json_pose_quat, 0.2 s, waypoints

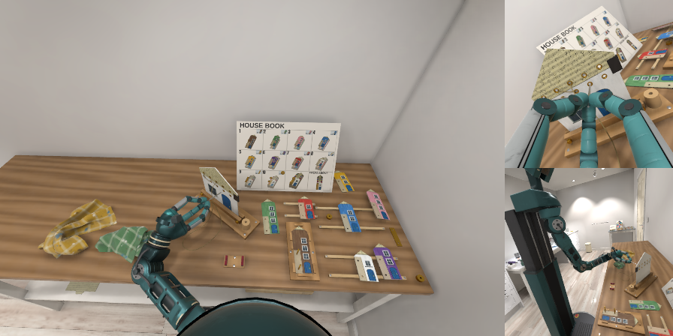R 507 171 166, 75 -65 -11, -40 -32 -86, 0, tips 0 -9 152, 7 4 152, -6 4 152. Base. Camera 110 2 755, 69 2 -72, 2 -100 0
{"arm": {"position": [0.507, 0.171, 0.166], "rotation": [0.109, -0.478, 0.572, -0.658], "gripper": 0.000, "thumb": [0.000, -0.009, 0.152], "index": [0.007, 0.004, 0.152], "middle": [-0.006, 0.004, 0.152]}, "base": [0.000, 0.000, 0.000]}

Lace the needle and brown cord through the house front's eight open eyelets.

{"arm": {"position": [0.517, 0.166, 0.161], "rotation": [0.115, -0.482, 0.568, -0.657], "thumb": [0.000, -0.003, 0.149], "index": [-0.002, 0.000, 0.147], "middle": [0.001, -0.001, 0.147]}}
